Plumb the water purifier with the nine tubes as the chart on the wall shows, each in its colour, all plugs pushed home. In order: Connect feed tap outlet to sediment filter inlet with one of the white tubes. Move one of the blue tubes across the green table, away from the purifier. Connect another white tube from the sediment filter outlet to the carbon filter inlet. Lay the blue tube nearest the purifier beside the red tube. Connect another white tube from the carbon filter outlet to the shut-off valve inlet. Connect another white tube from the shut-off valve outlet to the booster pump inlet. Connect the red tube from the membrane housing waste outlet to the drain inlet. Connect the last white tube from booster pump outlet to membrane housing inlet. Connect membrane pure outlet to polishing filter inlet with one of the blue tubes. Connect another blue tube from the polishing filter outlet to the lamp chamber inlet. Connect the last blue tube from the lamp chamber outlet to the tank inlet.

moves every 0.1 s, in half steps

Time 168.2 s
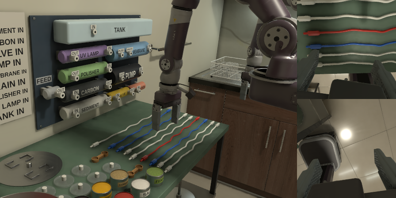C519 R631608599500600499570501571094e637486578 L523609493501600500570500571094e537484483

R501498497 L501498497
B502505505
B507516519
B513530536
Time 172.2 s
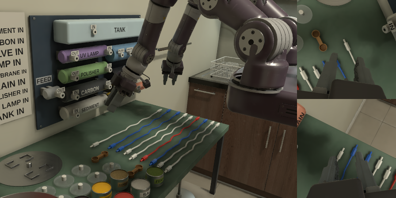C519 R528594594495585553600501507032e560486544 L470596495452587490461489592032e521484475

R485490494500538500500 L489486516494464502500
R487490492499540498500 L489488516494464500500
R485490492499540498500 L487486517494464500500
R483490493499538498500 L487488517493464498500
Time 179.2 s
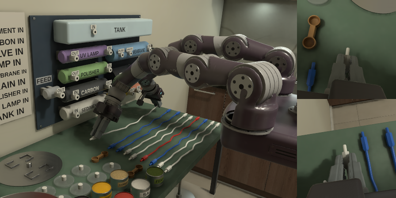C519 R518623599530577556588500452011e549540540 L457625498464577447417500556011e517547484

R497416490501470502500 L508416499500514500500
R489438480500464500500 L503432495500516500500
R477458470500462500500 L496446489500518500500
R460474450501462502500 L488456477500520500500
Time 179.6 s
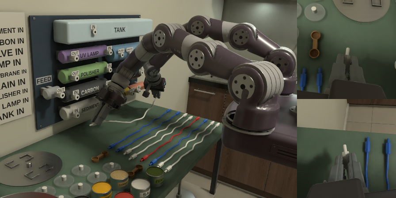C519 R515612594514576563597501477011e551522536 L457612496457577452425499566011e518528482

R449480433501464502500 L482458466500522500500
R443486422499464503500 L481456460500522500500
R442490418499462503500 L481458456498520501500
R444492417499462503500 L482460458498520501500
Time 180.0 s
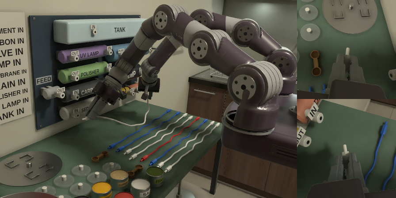C519 R502610578495576564600503505011e550516526 L453604488450577460437500577011e518514476

R444494417499462503500 L480462458500520500500
R444494417498462501500 L480464458500520500500
R445494415499462503500 L482464458498520501500
R445494411499462503500 L482462458498520501500
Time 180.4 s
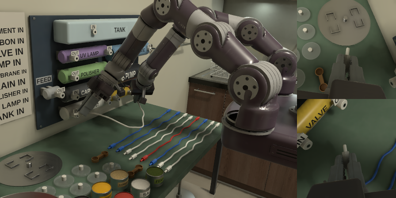C519 R491609562479576561596504528011e549514517 L449597480445577467448500585011e518504468

R449494407499462503500 L482462458500518500500
R446494406499462503500 L482464458500518500500
R442494407498462501500 L480464458500518500500
R439494409498462501500 L479462456498518501500
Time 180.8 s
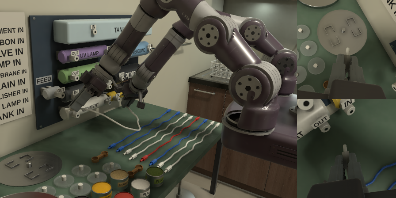C519 R479608542463576553584504554011e548513508 L444590471441577475460500592011e518495459

R437494411496462501500 L479460456498516501500
R435494416497462503500 L481460456500516500500
R430494422497462503500 L482460458500518500500
R426494427496462501500 L483462459499520503500
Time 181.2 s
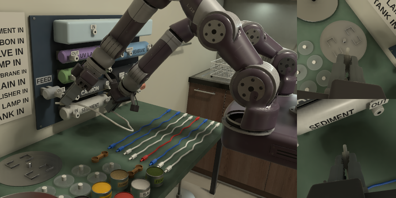C519 R463606521448577537564506577011e546516501 L439581461438577484475500597011e520489449

R429496439498464501500 L484466463499518503500
R457496464499476503500 L491478478500512500500
R484496489
L504496501
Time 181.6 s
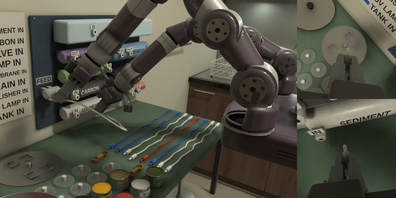C519 R455606515442576529552507585011e544520500 L437578457437577489482500598011e521486444

hold
hold
hold
R504498501 L504498499
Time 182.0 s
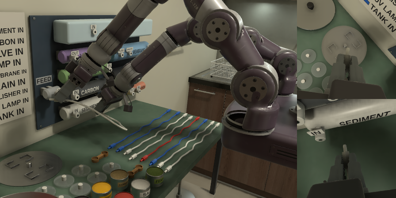C519 R455606515442576529552507585011e543521500 L437578457437577489482500598011e521486444

R505498503
hold
L504498501
R504498501 L504498501
hold
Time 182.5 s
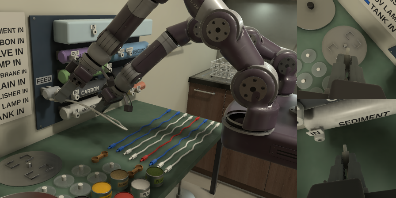C519 R455606515442576529552507585011e544520500 L437578457437577489482500598011e521486444

R492502490
R472508473499500498500
R458514463
R454514462
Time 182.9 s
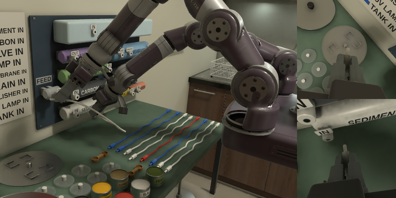C519 R451607512443577529553506585011e541527497 L437578457437577489482500598011e521486444

R462510473
R473504488
R481500500
R487500506498500501500
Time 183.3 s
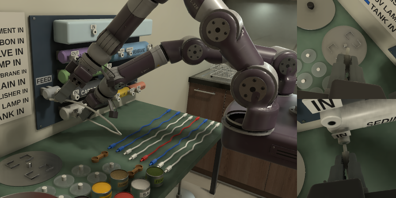C519 R443609507443577530553506585011e539539496 L437578457437577489482500598011e521486444

R487500511
R482498514
R481502513
hold
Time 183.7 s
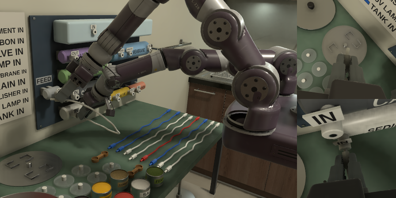C519 R440609509444578529553506584011e539549497 L437577457437577489482500598011e521486444

hold
hold
hold
R490500508492498509500
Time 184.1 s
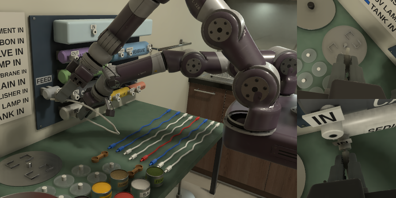C519 R440609509444577529553507584011e539550497 L437577457437577489482500598011e521486444

R489498510483500514500
R482496514485500507500
R480496515494500500500
R482496514499496504500
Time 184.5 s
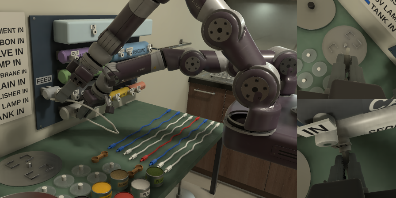C519 R439609510443580521553515584011e539549500 L438577457437577489482500598011e520486444

R483498514504494511500
R483498512507500515500
R483498512507506515500
R480498511502508508500
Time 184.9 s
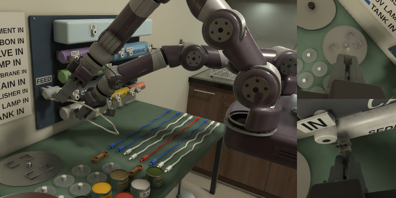C519 R439609510439576524552515584011e539544499 L438577456437577489482499598011e521486444

R482496510499508503500
R482496510499504503500
hold
hold
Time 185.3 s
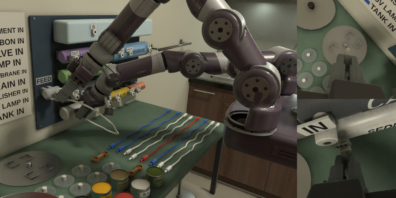C519 R439609510442578525555515582011e539551499 L438577457437577489482500598011e520486444

hold
R494498506502498508500
R504498501501494508500
R508496498499494504500
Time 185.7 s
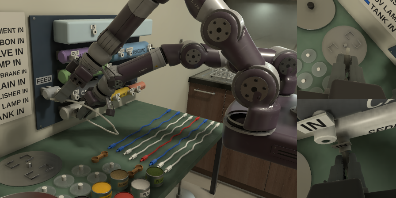C519 R439609510439576523552517584011e539543499 L437578457437577489482500598011e520486444

hold
R506496498
hold
hold
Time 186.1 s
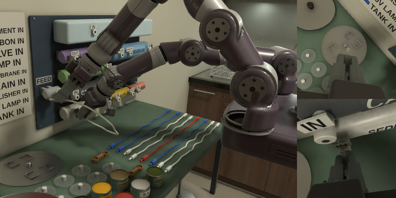C519 R439609510439576523552516584011e539540499 L437578457437577489482500598011e521486444

hold
R506496498500500500510
hold
hold
hold
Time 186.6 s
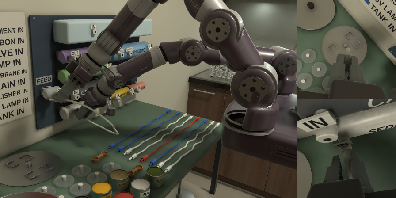C519 R439609509439576523552516584021e539540499 L437578457437577489482500598011e521485444

R509494501 L503498503498502501500
R532468500503502501500 L503496516494512500500
R559440502503504501500 L503496528487524500500
R579440516504510499500 L504494539485532501500
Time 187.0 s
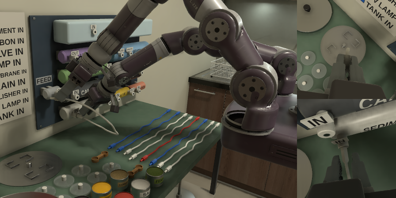C519 R445603509439576524553516583021e541527498 L437578460436577491491504599011e521486445

R587460535505516496500 L504494545485534501500
R588474545508522493500 L501498548485534501500
R586480550508524493500 L501500548484532501500
R583480549508522493500e532458508 L500498546484532503500e501506510
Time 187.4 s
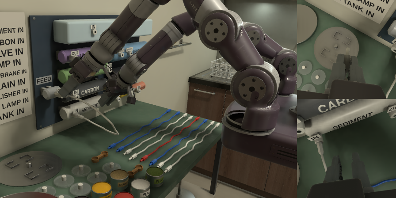C519 R462597517446576535564511576021e548510499 L437577469435576498515516598011e521487448

R586480550508522493500 L502496544485534505500
R590478549506522494500 L504498545485534505500
R590478550506520494500 L505496547485532507500
R586480550506520492500 L505498547487532506500
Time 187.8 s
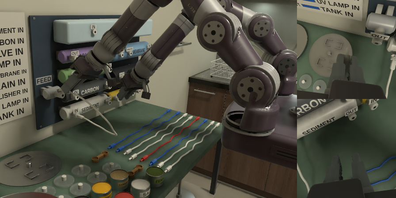C519 R478594526453576544574506568021e555501501 L436577478433574504535526590011e521488450

R578484546506520492500 L504498543487532506500
R552490529504514494500 L504498524491520505500
hold
hold
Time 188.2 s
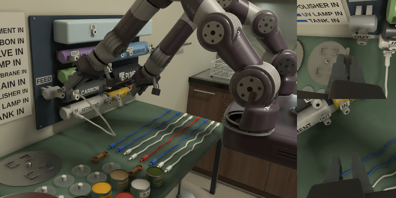C519 R491591533462577551580500559021e559496503 L437577485432572511549534580011e521489452

L502498499
hold
hold
hold
hold
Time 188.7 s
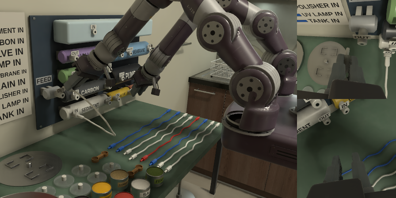C519 R491591533462577552581500559021e559496503 L436577485432572511549534580011e521489452

hold
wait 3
L504518511
L501538523
L500544527
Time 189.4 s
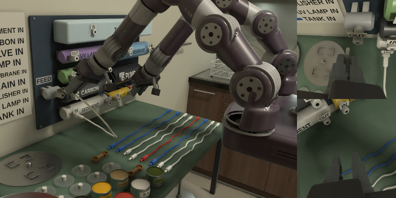C519 R491591533462577552581500559021e559496503 L436583488432572511549534580011e519492454

L499536523
L499522517
L497510511
L494502508
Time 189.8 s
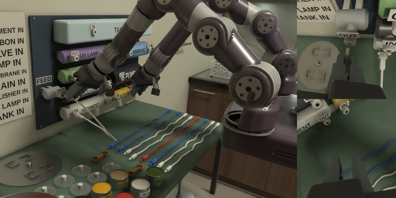C519 R491591533462577552581500559021e559496503 L435588491432572511549534580011e517496457

L489498510
L483496512
L483498512
L488496508
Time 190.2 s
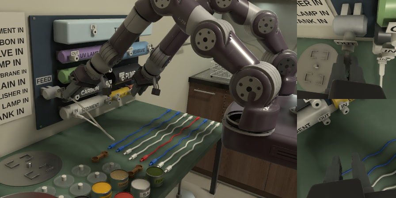C519 R491591533462577552581500559021e559496503 L432588493432573511549534580011e515499459

hold
hold
hold
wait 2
L484496509499500498500
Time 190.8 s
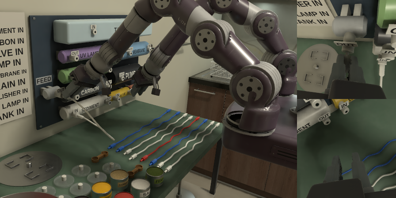C519 R491591533462577552581500559021e559496503 L432588493432573511549534580011e515499459

L476496516499498496500
L476496516501496502500
L483498512502496508500
L482498510506502511500
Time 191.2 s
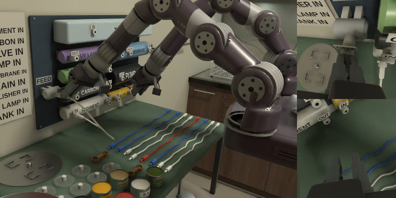C519 R492591533462577552581500559021e559497503 L431588494433573508547535581011e514502460

L482500510508510510500
L484498507504510505500
L482498510499508498500
hold
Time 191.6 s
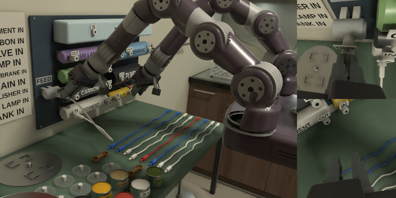C519 R491591533462577552581500559021e559497503 L431588494434574512552534579011e514501459

L482498510
hold
hold
hold
L495498504501500504500
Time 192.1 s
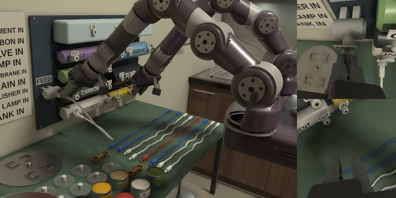C519 R491591533462577552581500559021e559497503 L431588494433574512552534579011e514501459

L506498498501496504500
L508498498
hold
hold
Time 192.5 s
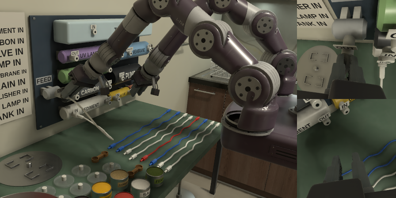C519 R490591533462577552581500559021e559496503 L431588494432572511550534580011e515500459

hold
L508498498500498500510
hold
L508496498500500500500
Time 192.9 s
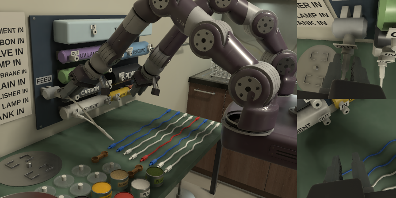C519 R491591533462577552581500559021e559496503 L431588494432572511549534580021e515499459

hold
R506500504500502500500 L506494500500498500500
R521512531500512500500 L526468502502490499500
R540524558500524500500 L544438507504482499500
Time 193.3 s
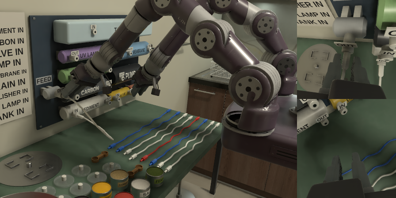C519 R491592534463577552581500558021e559497504 L432587494432573510548534581021e517497459

R547526567500526500500 L540438512506472498500
R543522560500522500500 L527458518507466496500
R537522555500520500500 L518482522509464495500
R536522553500522500500 L518496522510462497500
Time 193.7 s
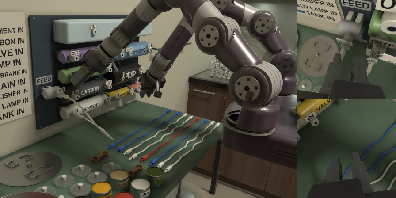C519 R501598549474577558591500541021e558499510 L439576497433574498528528592021e523494462

R539522555500524500500 L523510518508462498500
R542522558500524500500 L531520517508462498500
R544524557501524502500 L537530517508464499500
R545524559501526502500 L540538519509464501500
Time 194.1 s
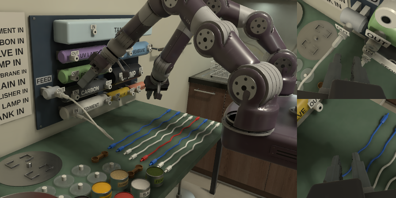C519 R509603561484577561597500524021e557503516 L445580501436575484502523597021e524499469

R544524557502526499500 L540542519509462501500
R544524557502526499500 L538542519509462501500
R541524556500526500500 L537544517507464502500
R541524556500526500500 L539544517507464502500
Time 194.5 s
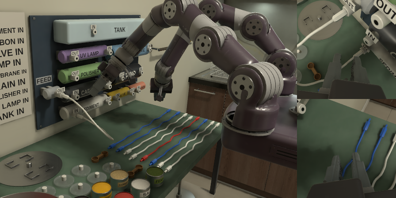C519 R518609574497577563600500505021e556507524 L453589505441575471474517595021e525508477

R543524555500526500500 L541544516509464501500
R543522553500526500500 L540546514509464501500
R538522551500526500500 L539548508508464504500
R535522550500524500500 L539552504508464504500
